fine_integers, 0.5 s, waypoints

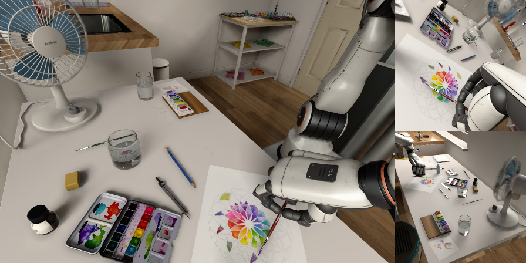R 396 156 42, -19 -10 -98, 47 -88 0, 0, tips 24 56 155, 27 77 156, 9 64 89, -15 61 80, -31 57 75. Base. Camera 686 247 436, -41 -66 -63, -87 48 7
39561,15553,4212,29817,7401,-3276,0,2400,5584,15503,2670,7684,15601,941,6418,8891,-1468,6127,7991,-3145,5653,7455,0,0,0

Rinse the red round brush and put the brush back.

40087,15265,3812,29791,7367,-3423,0,2557,6107,15204,2755,7179,15327,938,6422,8889,-1408,6132,8010,-3062,5649,7492,-5,11,3
